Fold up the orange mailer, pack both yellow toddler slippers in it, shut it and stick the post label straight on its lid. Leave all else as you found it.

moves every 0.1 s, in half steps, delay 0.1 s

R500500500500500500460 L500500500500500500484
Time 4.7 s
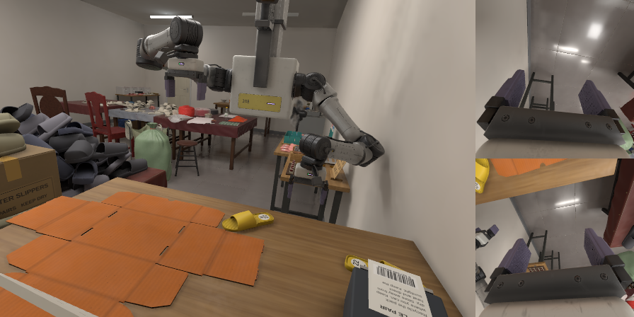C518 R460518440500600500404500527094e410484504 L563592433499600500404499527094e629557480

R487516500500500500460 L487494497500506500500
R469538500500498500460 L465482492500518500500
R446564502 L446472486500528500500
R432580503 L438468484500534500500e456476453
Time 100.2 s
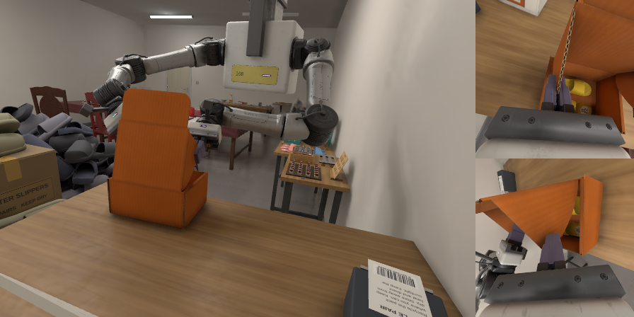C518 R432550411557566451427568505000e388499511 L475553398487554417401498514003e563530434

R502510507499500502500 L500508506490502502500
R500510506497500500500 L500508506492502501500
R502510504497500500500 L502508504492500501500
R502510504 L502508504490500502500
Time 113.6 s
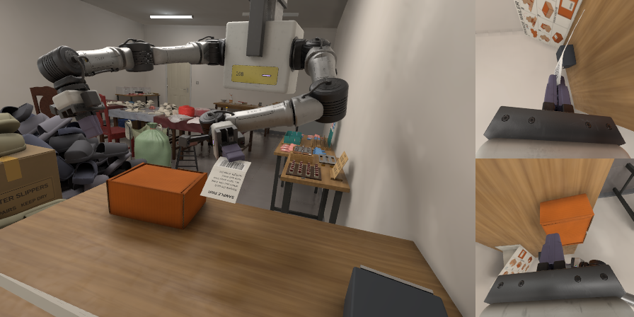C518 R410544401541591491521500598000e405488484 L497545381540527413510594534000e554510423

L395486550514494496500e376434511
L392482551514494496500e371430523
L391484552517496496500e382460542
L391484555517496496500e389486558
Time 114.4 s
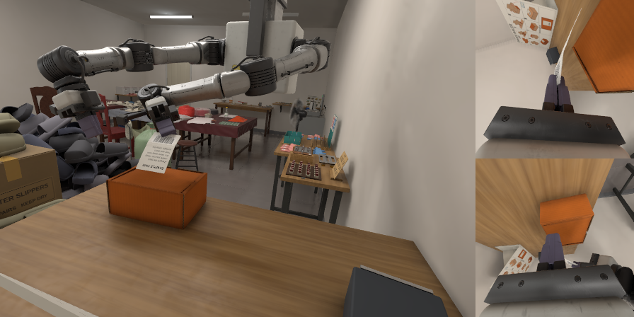C518 R410544401541591491521500598000e405488484 L454540403549543424512583554000e509498443

L489528504519500495500
hold
L500502500
hold
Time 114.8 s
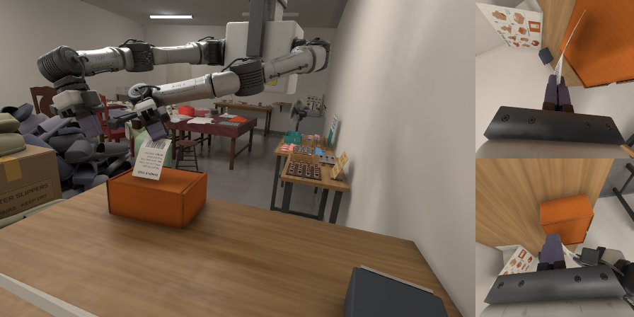C518 R410544401541591491521500598000e405488485 L451544404550549429514577563000e506499447

R501502498 L502502501
R525510489496502507500 L499514504
R555520478492504522500 L499532510503500500500
R584528466487504534500 L503542515504500498500
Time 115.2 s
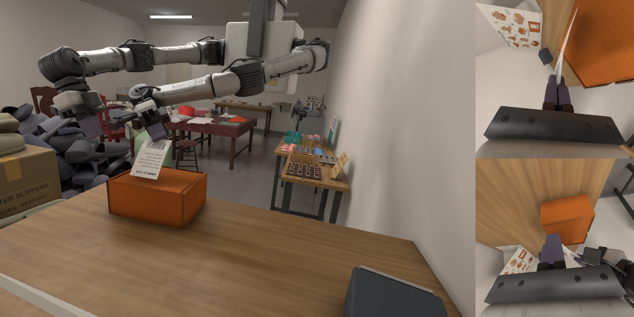C518 R413545399537592489522503597000e406488484 L451546405550549429514576563000e506501448

R601534457485506540500 L504542517504500498500
R607534454484506541500 L504542517503500500500
R604534457484504541500 L503542518
R580540470487504531500 L501540514
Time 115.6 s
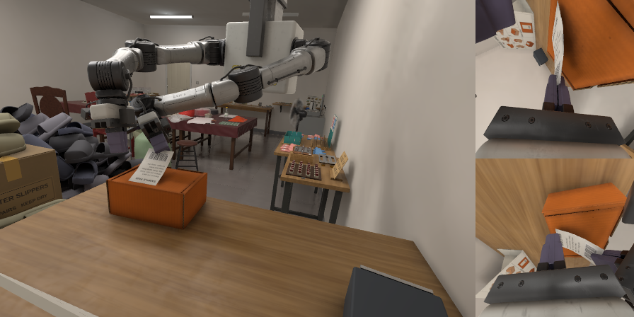C518 R435552390508597478522520595000e416487476 L452556409551551430514575565000e505506452

R554552483490504521500 L501534508
R525554495495502512500 L500522506
R510546501
R500532503
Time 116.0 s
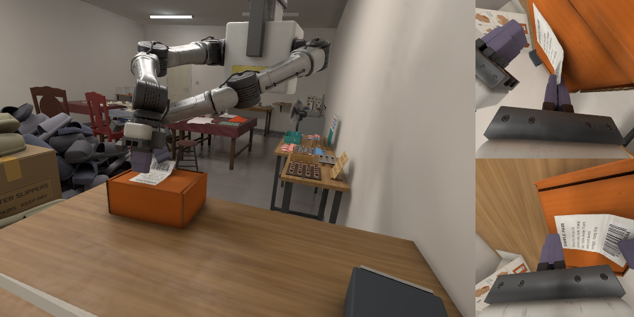C518 R445563387494596473521528594000e425491472 L453562411551551430514575565000e504509454

R499520502
R500512500
R500508500
R500508500
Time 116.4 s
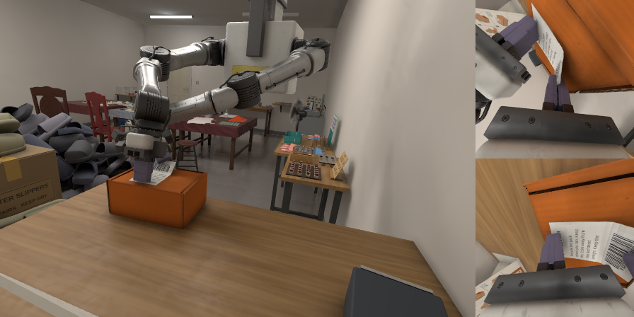C518 R445566387494596473521528594000e425493473 L452561410550551430514575565000e505509454

hold
hold
L499500502500500500510
hold
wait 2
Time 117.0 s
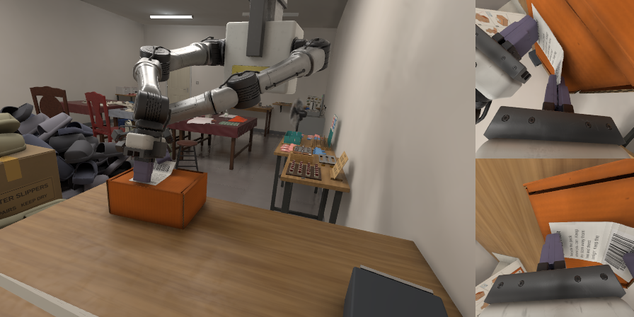C518 R445566387494596473521528594000e425493473 L452562410551551430514575565007e504509454

hold
hold
hold
hold
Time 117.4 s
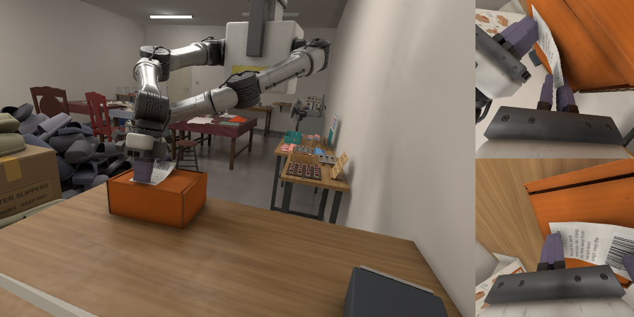C518 R445566387494596473521528594000e425493472 L452562411550551430514575565010e504509454

L504496511500502500500
L509486539500506503500
L511482559495516509500
L505494556485534521500e556502445
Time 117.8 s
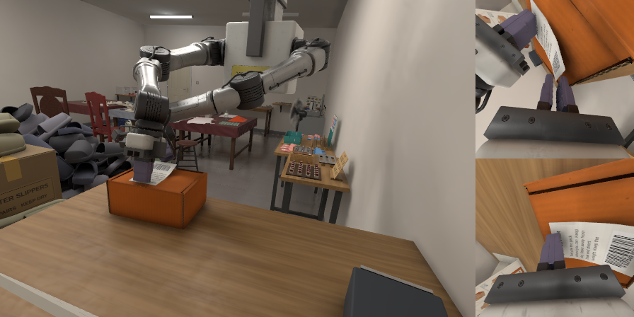C518 R445566387494596473521528594000e425493473 L453559418544552427516576563010e510509448

L500510547478550529500e558502450
L498520540475560533500
L493528536473566538500
L489542519473564538500
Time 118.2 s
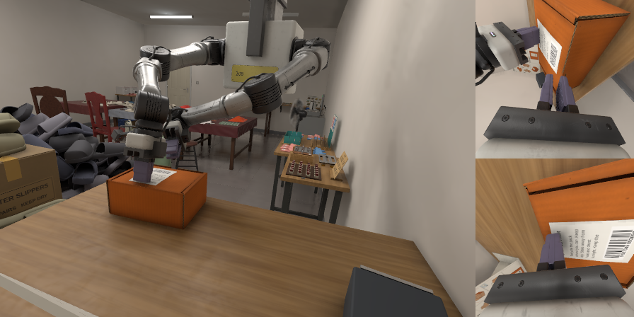C518 R445566387494596473521528594000e426493472 L452562427497542409517590541010e522510438

L487554503475562536500
L488552495477554530500e530514489
L491544492482546524500e528520495
L489528483489530517500e530526499
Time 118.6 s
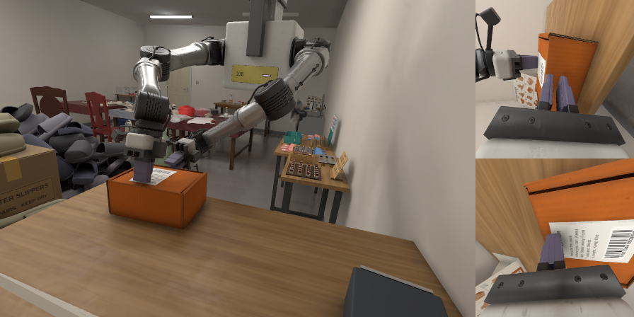C518 R445566387494596473521528594000e426493472 L450573427453520414506598520010e530514436

R500508503 L493516471494514508500
R501510508 L495504478
R503510515 L499500492500502500500
R507512529
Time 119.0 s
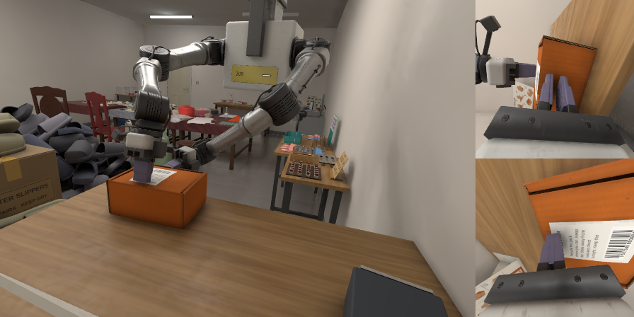C518 R445566387494596472521529593000e424493473 L449574423446516417504598517010e532516435

R509512542
R509512552
R511512556
R512512560
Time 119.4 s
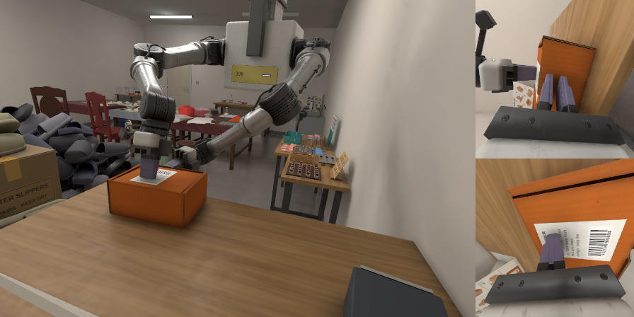C518 R447567396494596471521529593000e417491477 L449574423446516417504598517010e532516435

R512512560
R511512559e472488515
R512512557e474488515
R510510550e480500515 L500500497
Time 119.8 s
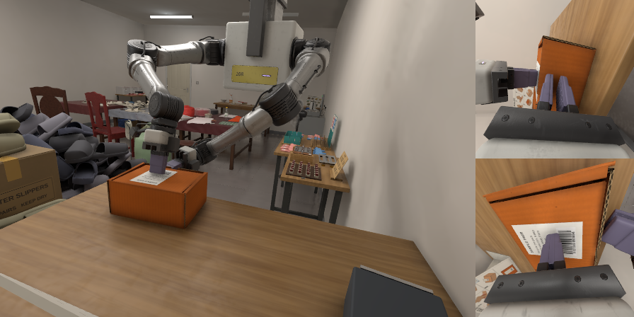C518 R449567406494596471521530593000e410488480 L449575423446516417504598517010e532517435

R508510540e484502513
R503510524
hold
hold
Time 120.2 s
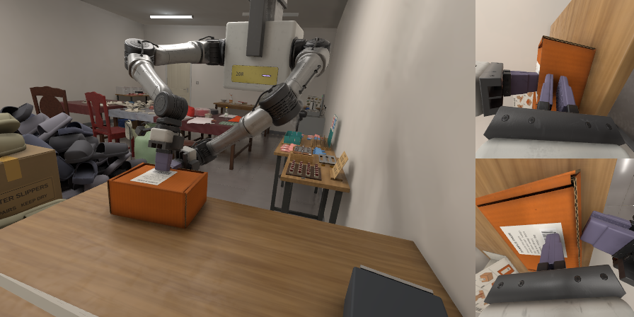C518 R450567410494596472521529593000e408488482 L449575423446516417504598517010e532516435

hold
R499478510503500500540 L511498525500500500540
R491446511503500500540 L528494547500500500540
R454428511500500500540 L562480541500500500540
R419436516500500500540 L591464513500500500540e580492460
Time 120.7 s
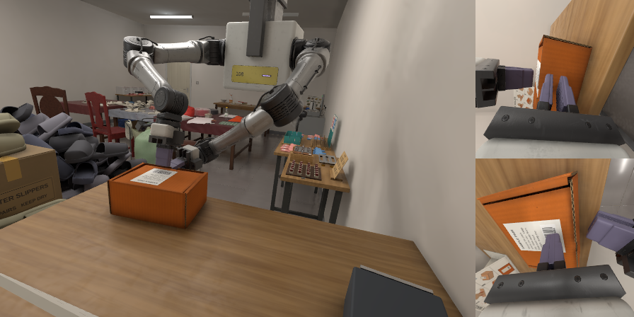C518 R448560412494596472521528594005e403482485 L453573429446517417504598517019e537517433

R404446518503500500540 L602458497500500500537e596486458
R402454520503500500540 L599460497e601488464
R411460519500500500533 L586464497e593494476
R423468517 L575470498e579494483
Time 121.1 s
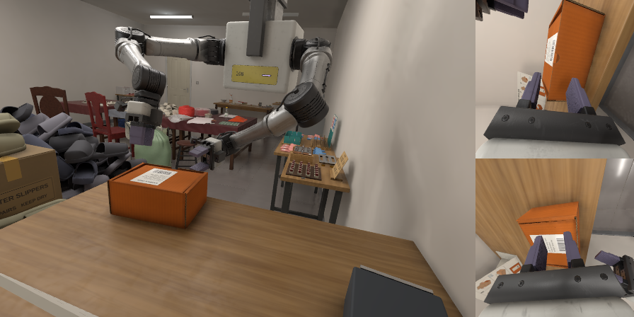C518 R428549416494596473521528594041e392475497 L474565429446517417504598517055e557514425

R440474512 L559474498e566498490
R454480508 L544480498e558506499
R475490505 L524490499e537508502
Le512504502
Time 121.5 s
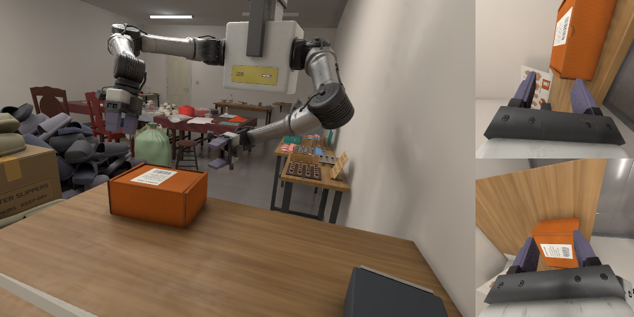C518 R416543419494596473521528594060e388472502 L485560428446517417504598517061e569515424

hold
L500500500
hold
hold
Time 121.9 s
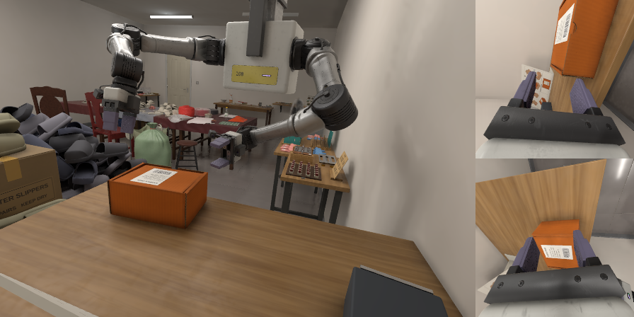C518 R416544419494596473521528594060e388473502 L486559428446516417504598517061e569515424

hold
hold
hold
hold
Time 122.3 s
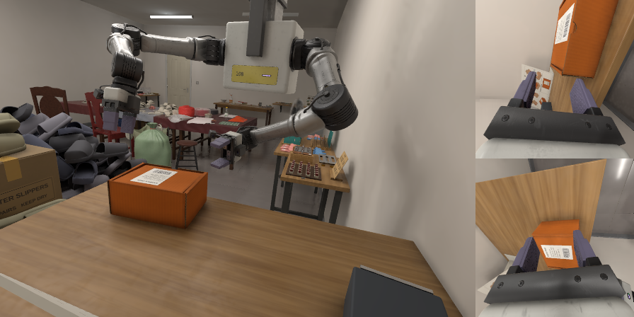C518 R416544419494596473521528594060e388473502 L486560428446516417504598517061e569515424

hold
hold
hold
hold
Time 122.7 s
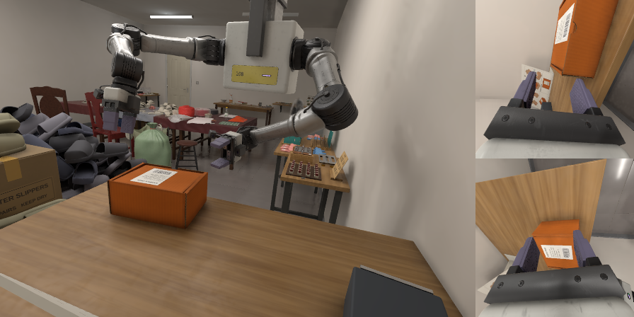C518 R416544419494596473521528594060e388473502 L486560428446516417504598517061e569515424

done
